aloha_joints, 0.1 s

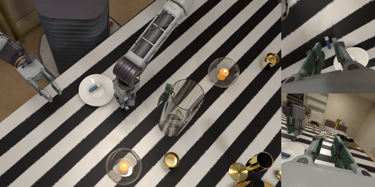R joints 114 46 -132 119 -46 -33 -35, 629 -23 146, 70 71 -4, 71 -70 2, 30. L joints -56 140 49 92 116 -73 70, 614 245 64, 0 0 -100, 51 -86 0, 34. Torso joints 144. Camera 1092 209 1162, -41 8 -91, 2 100 8
[-0.980, 2.444, 0.854, 1.602, 2.019, -1.272, 1.215, 0.30, 1.997, 0.804, -2.303, 2.072, -0.810, -0.570, -0.614, 0.27, 0.144]

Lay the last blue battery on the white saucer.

[-0.983, 2.445, 0.853, 1.600, 2.019, -1.271, 1.214, 0.30, 1.992, 0.803, -2.304, 2.070, -0.814, -0.571, -0.613, 0.27, 0.145]
